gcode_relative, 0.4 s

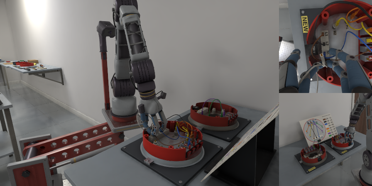R 321 -422 64, 20 2 -98, 34 -94 5, 76, tips 19 -76 146, 18 17 147, -18 7 146, -18 -7 144. Base. Camera 23 -1037 414, 34 90 -27, 93 -36 -2

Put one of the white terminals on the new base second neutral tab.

G91 G1 X0.0 Y-0.6 Z1.3 A3.4 B1.1 C1.8 S75.9
